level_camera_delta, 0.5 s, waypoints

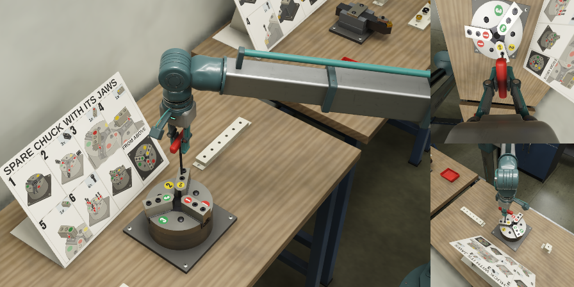R -89 1141 1103, 0 100 0, -90 0 43, 14. Base. Camera 1390, 0 72 70, 100 1 0

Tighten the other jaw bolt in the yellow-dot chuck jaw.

R500493504499356500486
